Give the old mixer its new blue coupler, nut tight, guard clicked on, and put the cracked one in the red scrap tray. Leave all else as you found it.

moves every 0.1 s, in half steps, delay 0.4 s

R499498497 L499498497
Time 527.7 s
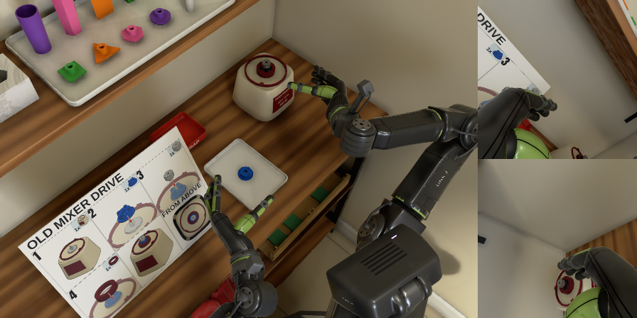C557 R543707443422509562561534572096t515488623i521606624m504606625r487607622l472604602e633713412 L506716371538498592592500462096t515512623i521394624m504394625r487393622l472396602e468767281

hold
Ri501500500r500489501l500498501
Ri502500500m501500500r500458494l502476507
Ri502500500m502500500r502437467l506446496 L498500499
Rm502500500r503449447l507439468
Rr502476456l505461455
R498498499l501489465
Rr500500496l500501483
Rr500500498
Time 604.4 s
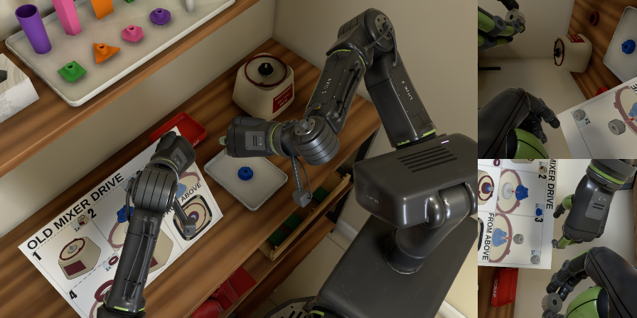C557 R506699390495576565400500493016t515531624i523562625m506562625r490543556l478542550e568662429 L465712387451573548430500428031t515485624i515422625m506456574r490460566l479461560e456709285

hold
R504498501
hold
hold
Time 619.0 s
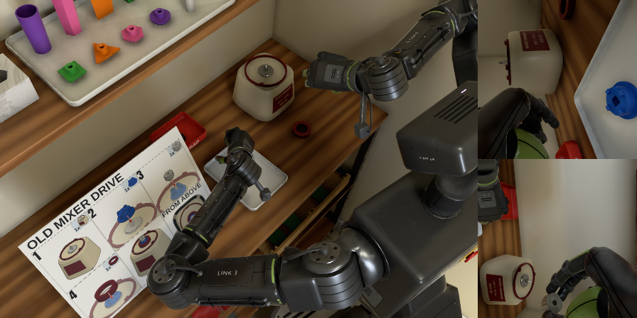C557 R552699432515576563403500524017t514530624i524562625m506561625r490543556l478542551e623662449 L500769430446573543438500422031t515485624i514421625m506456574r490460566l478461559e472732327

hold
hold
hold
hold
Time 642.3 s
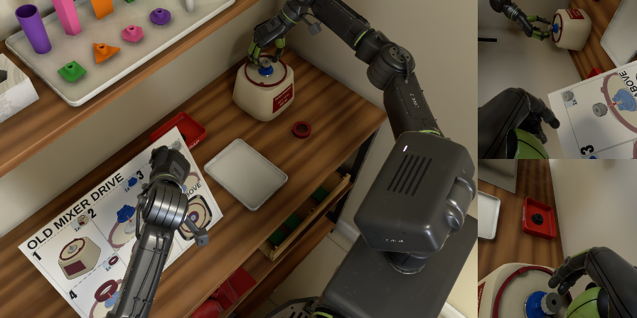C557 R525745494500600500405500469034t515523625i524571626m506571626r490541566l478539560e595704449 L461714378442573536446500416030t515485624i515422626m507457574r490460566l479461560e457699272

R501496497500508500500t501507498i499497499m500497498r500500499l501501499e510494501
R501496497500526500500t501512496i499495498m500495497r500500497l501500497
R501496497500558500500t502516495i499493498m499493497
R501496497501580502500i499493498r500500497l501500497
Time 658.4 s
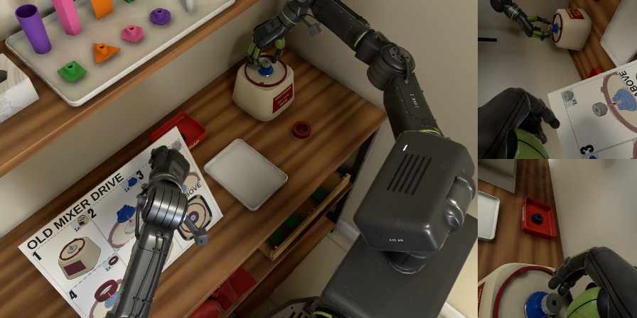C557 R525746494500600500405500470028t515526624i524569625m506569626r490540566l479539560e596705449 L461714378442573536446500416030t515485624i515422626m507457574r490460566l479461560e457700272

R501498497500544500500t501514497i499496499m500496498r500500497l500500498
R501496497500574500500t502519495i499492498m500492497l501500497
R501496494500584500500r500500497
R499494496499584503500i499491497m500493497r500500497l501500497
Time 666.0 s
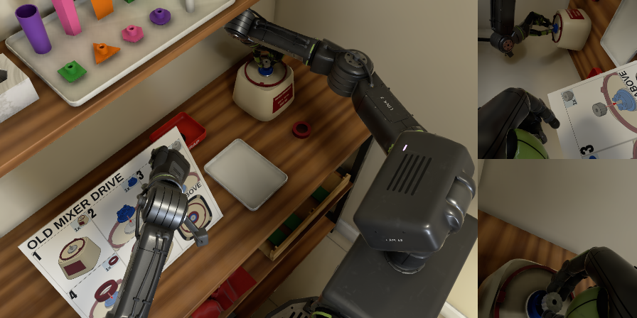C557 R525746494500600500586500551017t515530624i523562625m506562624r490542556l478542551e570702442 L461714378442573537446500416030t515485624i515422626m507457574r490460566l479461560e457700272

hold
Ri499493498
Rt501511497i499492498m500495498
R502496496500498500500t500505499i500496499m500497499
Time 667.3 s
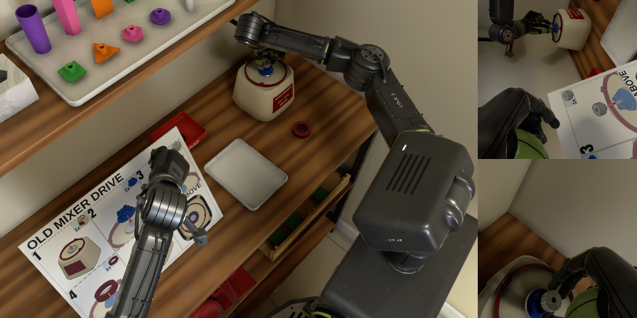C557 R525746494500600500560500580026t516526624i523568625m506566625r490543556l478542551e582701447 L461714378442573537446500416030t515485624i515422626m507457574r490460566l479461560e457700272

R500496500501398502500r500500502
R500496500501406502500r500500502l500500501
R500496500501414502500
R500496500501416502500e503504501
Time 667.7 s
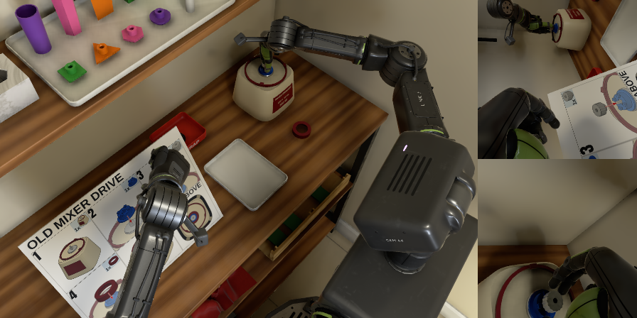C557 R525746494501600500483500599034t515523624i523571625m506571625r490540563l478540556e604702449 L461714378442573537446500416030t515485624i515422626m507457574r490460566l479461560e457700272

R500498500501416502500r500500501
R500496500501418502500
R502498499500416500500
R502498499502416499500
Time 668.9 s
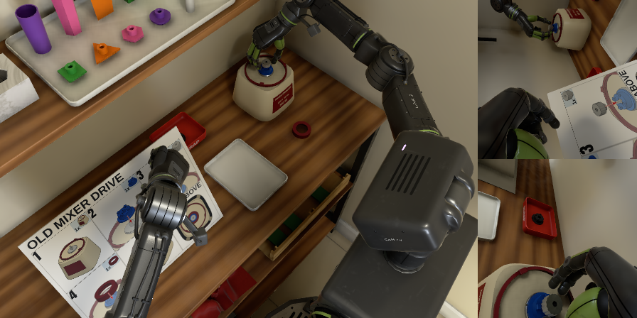C557 R525746494500600499405500469034t515522624i523571625m506571626r490540566l479539559e595705449 L461714378442573536446500416030t515485624i515422626m507457574r490460566l479461560e457700272

hold
R501498497
hold
hold
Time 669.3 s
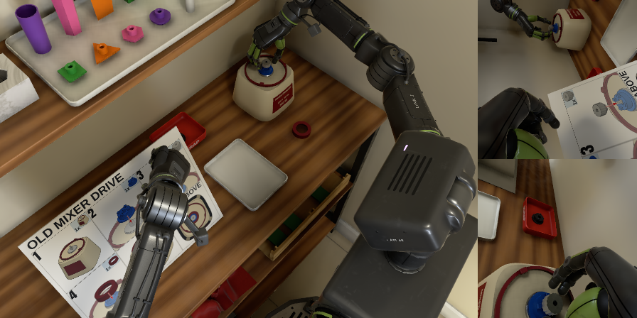C557 R525746494500600500405500469034t515522624i523571625m506571626r490540566l479539559e595705449 L461714378442573536446500416030t515485624i515422626m507457574r490460566l479461560e457700272

Rt500501500i500498500m500497500
R501496497501504502500t500510500i500490500m500495500
R501496497501506502500i500495500m500494500
R502496496500506500500t500504500i500495500m500494500
R501496494500508500500t500499500i500499500m500499500
R499498496500516500500t501505498i500496499m500498498r500500499
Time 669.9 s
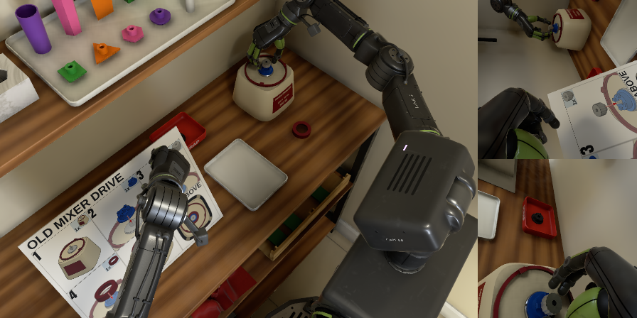C557 R525746494500600500405500470032t515523624i523570625m506570626r490540566l479539559e595705449 L461714378442573536446500416030t515485624i515422626m507457574r490460566l479461560e457700272

R501496497500544500500t502512497i499494498m500496498r500500497l500500497e549496501
R501496497500572500500t502514496i499493498m500495498l501500497
R501494494500584500500t502514496r500500497
R499494496499584503500t502514496i499492498m500496498r500500497l501501498
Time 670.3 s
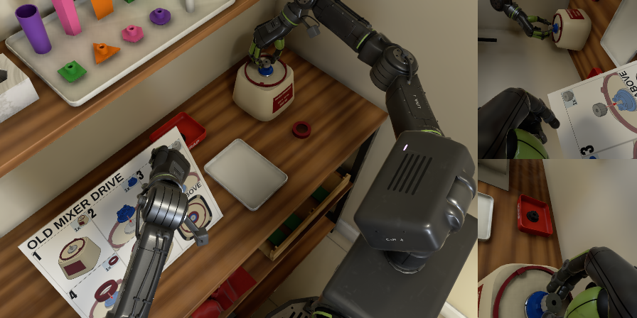C557 R525746494500600500403500476022t514528624i524564625m506564626r490540566l479539559e598706449 L461714378442573536446500416030t515485624i515422626m507457574r490460566l479461560e457700272

R497496495499582503500t503514496i499491497m500495498l500500498
R497496495498584501500t504515496m500494498r500500497l500500498
R499496496498586501500r500500497l500500498
R499496496498590501500i498492498l500501498
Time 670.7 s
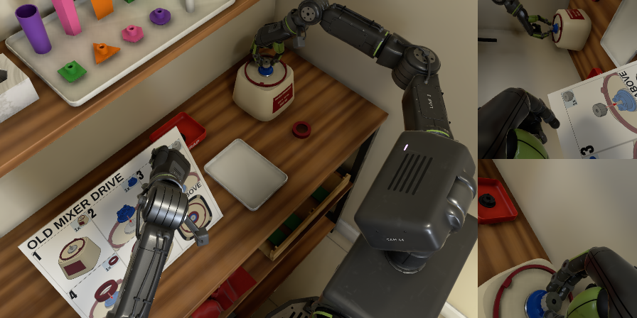C557 R525746494501600500404501529017t513531623i524563625m506562624r490540563l479539556e610705449 L461714378442573537446500416030t515485624i515422626m507457574r490460566l478461560e457700272

R497496495497600499500t505515496r500501497l500501498
R498496497499606498500
R498498497499608498500
R498498497499608498500t505516495i499491497r500501499l500501499e398490496 Le501500502
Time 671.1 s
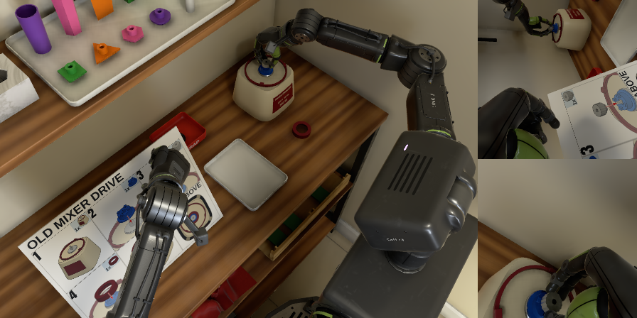C557 R525746494500600500434500575016t513531624i524562625m507562624r490540560l479540554e613703448 L461714378442573536446500416030t515485624i515422626m507457574r490460566l479461560e457700272

R499498496499608498500
R499498496497602499500
R499498496497592499500t506516495m499495498r499501499
R499498496499582498500
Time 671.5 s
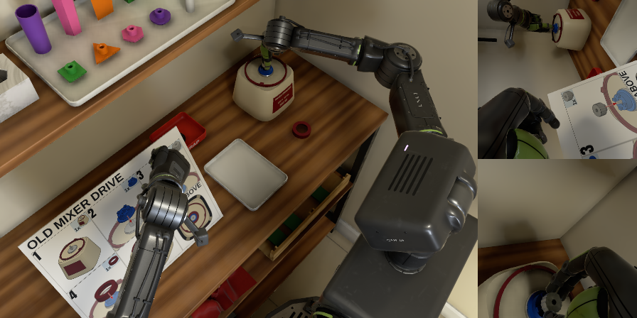C557 R525746494499600500506500600016t513530624i523562625m507561624r490541557l478541552e599703449 L461714378442573536446500416030t515485624i515422626m507457574r490460566l479461560e457700272

R499498496499552498500
R499498496497520499500
hold
hold
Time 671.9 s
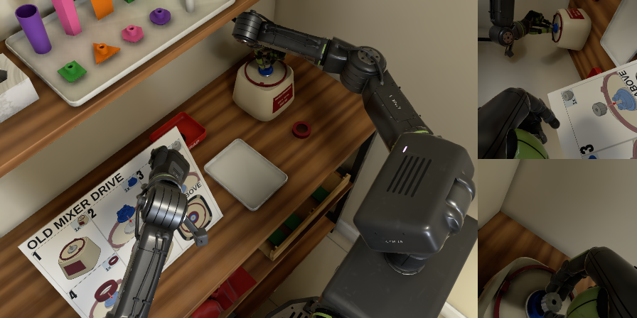C557 R525746494499600501578500563016t513531624i524562625m506561624r490542556l478542551e578702445 L461714378442573536446500416030t515485624i515422626m507457574r490460566l478461560e457700272

R501498497499496498500t505512497i498493498
R501498497499488498500t502505499i499497499m500498499e507496503
R501498497498460501500t500499500i500501500m500501500
R501498497498428501500t500497500i501503500m500503500
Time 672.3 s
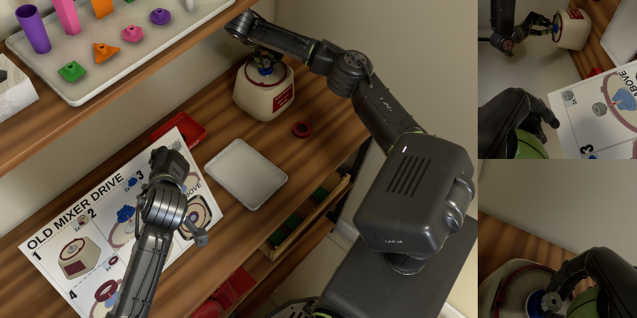C557 R525746494500600501587500550016t514531624i524562625m506561624r490542556l478542551e569702442 L461714378442573537446500416030t515485624i515422626m507457574r490460566l479461560e457700272

R501498497500406500500t500495500i501504500m500505500e594496526
R502498496500396500500t500493500i500507500m500508501r500498503l500500502
R502496496500392500500t501495500m501508501r500498506l501498505
R502496496500390500500i499503500m501504501r500499505l500499503
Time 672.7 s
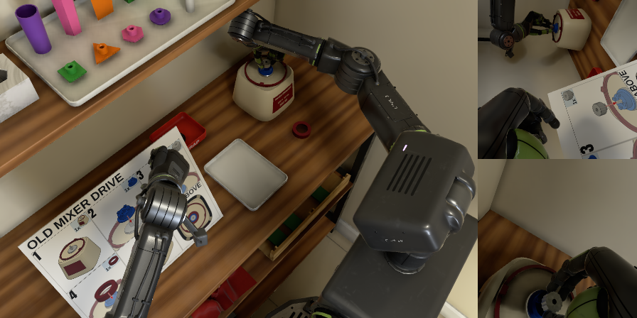C557 R525746494500600501574500567019t514530624i524564626m506563624r490542556l478542551e574702444 L461714378443573537446500416030t515485624i515422626m507457574r490460566l479461560e457699272

R502498496500392500500r500500503l501498505e585504498
R502496499500396500500m500499500r500500502l501499504
R502496499501400502500
R502496499501408502500r500500502l500500502
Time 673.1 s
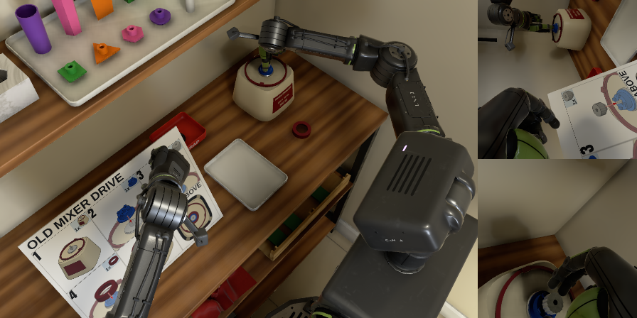C557 R525746494500600500503500600033t514523624i524571626m506571625r490540560l478540554e596702449 L461714378442573537446500416030t515485624i515422626m507457574r490460566l479461560e457700272

R502496499501414502500r500500502
R500496500501418502500r500500502
R500498500500418500500r500500502
R501498497500416500500e455506504
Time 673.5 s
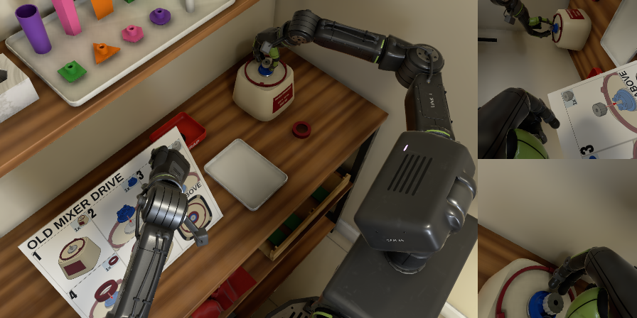C557 R525746494501600500439501579033t515523624i524571626m506571625r490540563l479539558e612703449 L461714378442573537446500416030t515485624i515422626m507457574r490460566l479461560e457700272

R501498497500416500500
R499496498503418501500
R499498496503440501500
hold
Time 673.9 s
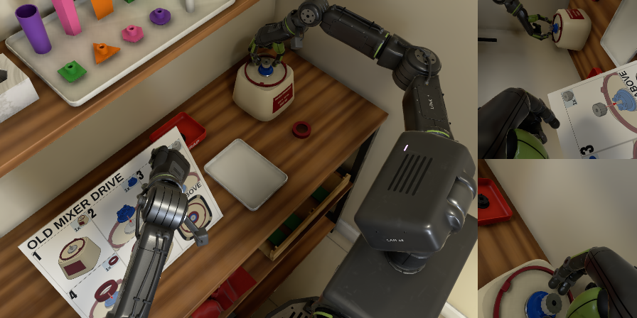C557 R525746494501600500402501519033t515523624i524571626m506571625r490540565l478539559e611705449 L461714378442573536446500416030t515485624i515422626m507457574r490460566l479461560e457700272

R502496496500496500500
hold
R502498496
hold
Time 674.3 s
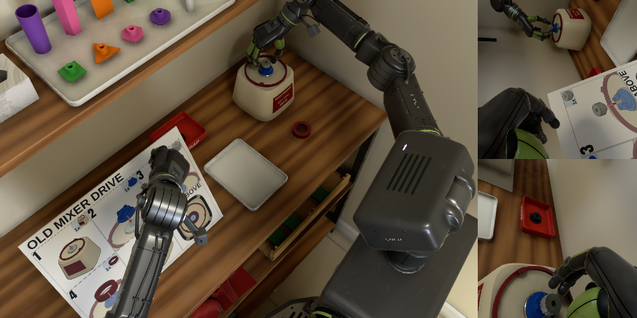C557 R524746494500600500404500471033t515523624i524571626m506571625r490540566l478539559e596705449 L461714378442573536446500416030t515485624i515422626m507457574r490460566l479461560e457700272

Rt500501501i500497500m500498500
Rt500509501i500495500m500495500
R501498497500504500500t500504500i500495500m500495500
R501496497500506500500t500506500i500494500m500495500
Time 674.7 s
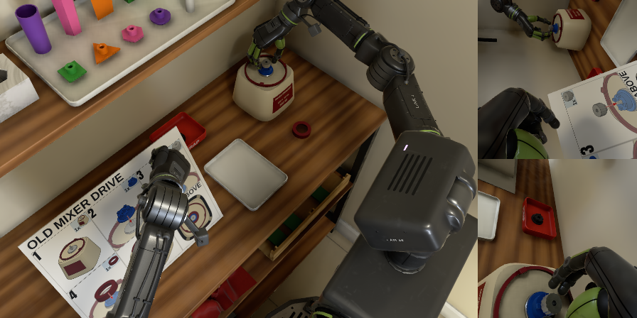C557 R525746494500600500405499469033t515523624i524571626m506571625r490540566l478539559e595705449 L461714378442573537446500416030t515485624i515422626m507457574r490460566l479461560e457700272

R502496496502506499500t500501500i500495500m500495500
R501498497502506499500t501505499i500499499m500499499
R501498497500510500500t501510497i500498498m500498498r500500498l501500498
R501496497500536500500t501513496i499497498m500497498r500500497
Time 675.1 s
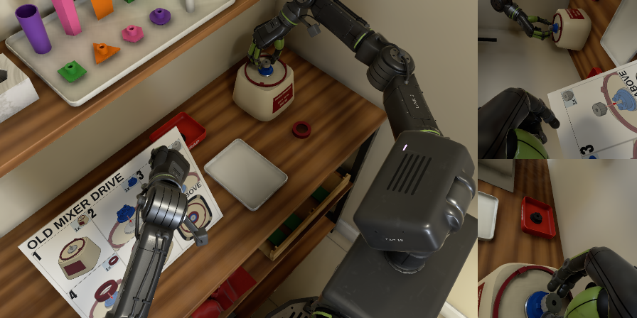C557 R525746494500600500404500471024t515528625i524566626m506566625r490540566l478539559e596705449 L461714378442573536446500416030t515485624i515422626m507457574r490460566l479461560e457700272

R501496497500566500500i499496499l501500497e568492500
R499494496499582503500i499495499m500497499r500500497
R499494496499584503500i499494499r500500497l501500498
R498494497498582501500t502513496i499493498m500496498l501500498
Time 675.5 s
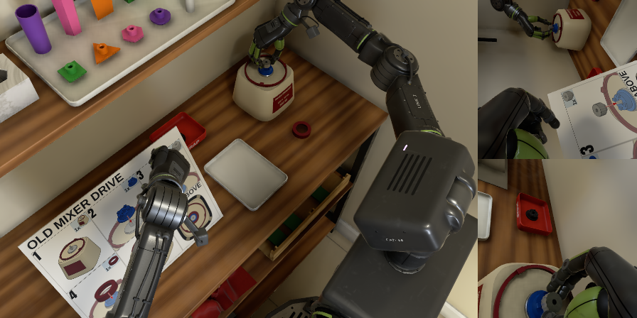C557 R525746495501600500402501480019t515530624i524564625m506564624r490540565l479539558e598706449 L461714378442573537446500416030t515485624i515422626m507457574r490460566l479461560e457700272

R498494497498584501500t503515496i499492498m499494498r500500497l500500498
R498496497498586501500l500500498
R499496496500588500500t504516495r500501497l500500498e475504505
R499496496500596500500l500501498
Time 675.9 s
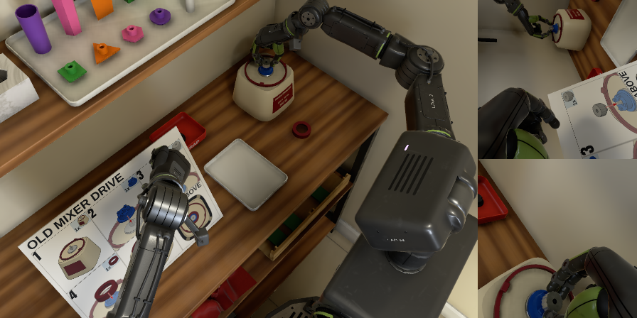C557 R525747494501600500408501539017t514531624i524563625m506563624r490540561l479539556e612704449 L461714378442573537446500416030t515485624i515422626m507457574r490460566l479461560e457700272

R498496497498604501500r500501498
R499496498497608499500
R501498497497608499500e400486498
R501498497499608498500i498493498r500501499l500501499
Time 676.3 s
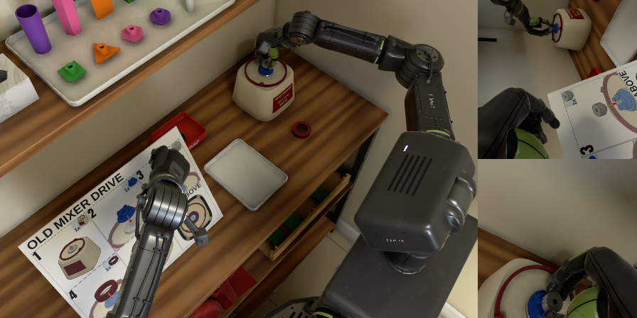C557 R525747494500600500451500587016t514531624i524563625m505562624r490540558l479540553e612703449 L461714378442573536446500416030t515485624i515422626m507457574r490460566l478461560e457700272

R501496497498606497500
R501498497496598498500
R502498496497590499500t505516495r499502499
R504498495499562498500
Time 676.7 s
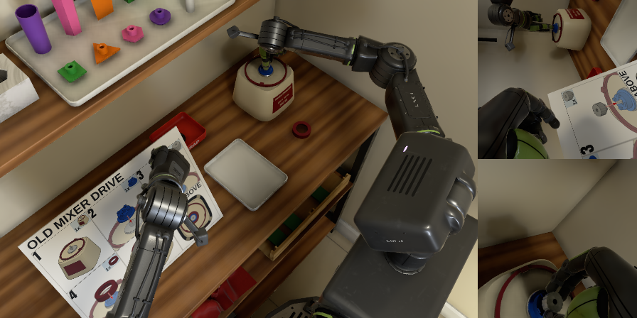C557 R525746494499600500529500596016t514531624i524562625m505562624r490541557l478540552e596702449 L461714378442573536446500416030t515485624i515422626m507457574r490460566l479461560e457700272

R504498495499526498500
hold
R502498496t504512497i499494498m501496499
R502498496t503510497i499495498m501497499
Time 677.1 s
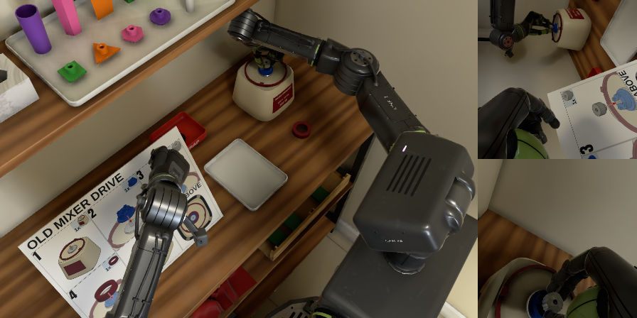C557 R525746494500600501583500555016t513531624i523563625m505562624r490543556l478541551e573702444 L461714378442573536446500416030t515485624i515422626m507457574r490460566l479461560e457700272

hold
hold
R502498496
R504498495
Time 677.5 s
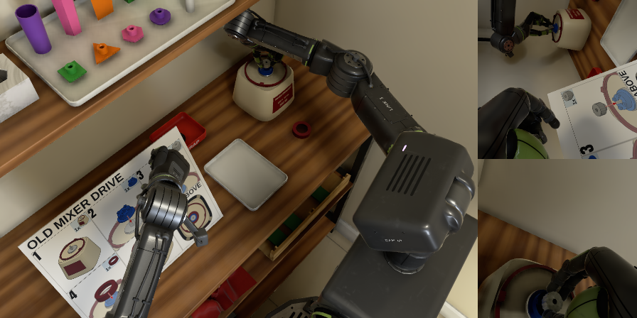C557 R525746494500600501586500550017t515531624i523563625m506562624r489543556l478541551e569702442 L461714378442573537446500416030t515485624i515422626m507457574r490460566l478461560e457700272

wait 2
R503498498500498500500t501507498i499496499m500498499
R503498498500490500500t500502500i500499500m500499500
R503498498500460500500t500499500i500502500m500502500e544496516
R503498498500426500500t500497500i500504500m500504500
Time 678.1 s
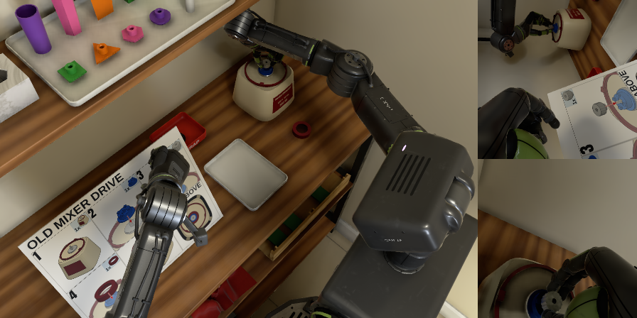C557 R525746494500600500586500550017t516531624i524564625m506562624r489543556l478541551e570702442 L461714378442573536446500416030t515485624i515422626m507457574r490460566l478461560e457700272

R502496499501408502500t499493500i500506500m500507500r500499501l500500501
R502498499501398502500t499493500i500505500m500507501r500498504l500500503e602500518
R502496499500392500500r500499503l500499503
R501496497500390500500t500498500r500498506l501498505
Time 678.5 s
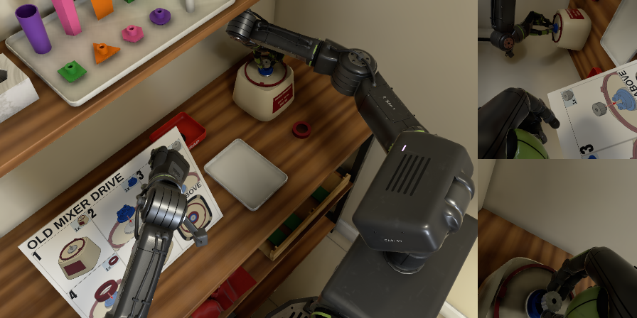C557 R525746494500600500578499562019t516530624i524565625m506562624r489543556l478541551e575702444 L461714378442573537446500416030t515485624i515422626m507457574r490460566l479461560e457699272

R501496497501394502500r500499504l501499503
R500496500501396502500r500500504l500500503e572502495 Le501500504
R500494500501400502500r500500502l500500502
R500494500502410503500r500500502
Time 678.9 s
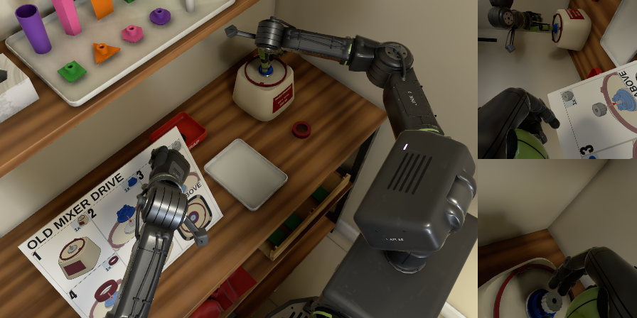C557 R525747494501600500514500599033t515523624i524571625m506570625r490542559l478541553e597702449 L461714378442573537446500416030t515485624i515422626m507457574r490460566l479461560e457699272

R500494500501416502500r500500502l501500501
R500496500501416502500r500500502l501500501
R498496501501418502500
R500496500500418500500
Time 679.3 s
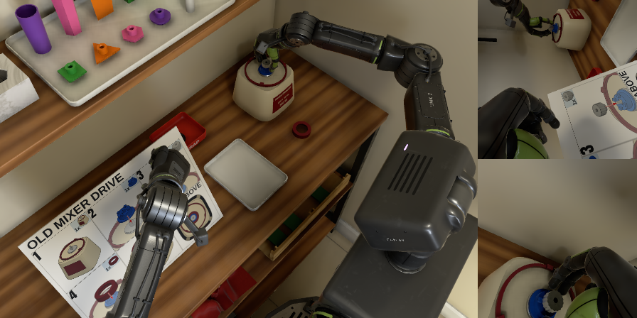C557 R525747494501600500439501579034t515522624i524571625m506571625r490541563l478540557e612703449 L461714378442573536446500416030t515485624i515422626m507457574r490460566l479461560e457699272

R501496497500416500500l500499501
R501498497503416501500
R499498496503440501500
R498496494500474500500
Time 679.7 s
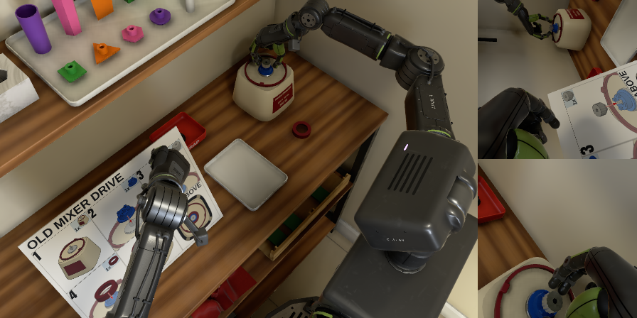C557 R525747494501600500404501527034t515522624i524571625m506571625r490541566l478540559e612705449 L461714378442573537446500416030t515485624i515422626m507457574r490460566l479461560e457699272

hold
hold
R503498498502504499500t500502500i500499500m500498500
R502498499500506500500t500505500i500491500m500495500
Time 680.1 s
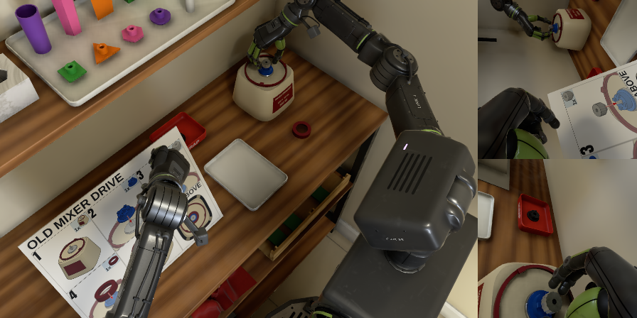C557 R525746495500600500403500474034t515522624i524571625m506571625r490541566l478539560e596706449 L461714378442573536446500416030t515485624i515422626m507457574r490460566l479461560e457699272

R501498497500506500500
R499498496500506500500t500504500i500496500m500495500
R501498497500508500500t500504500i500497500m500495500
R503496498500516500500t500504500e520494501
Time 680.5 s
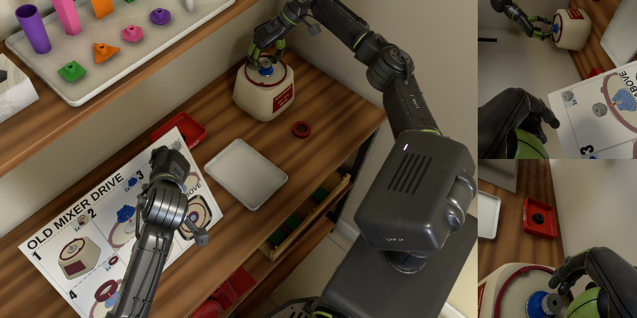C557 R525746494500600500405500470033t515523624i524571625m506571625r490541566l478539560e596706449 L461714378442573537446500416030t515485624i515422626m507457574r490460566l479461560e457699272

R502496496500544500500t499500500i500501500m501500500
R501496497500572500500t500506498i499498499m500498499r500500499l501500499
R502496496501584502500t502512496i499495498m500495497r500500497l501500497
R501496497501584502500t502516495i499492498m499492497
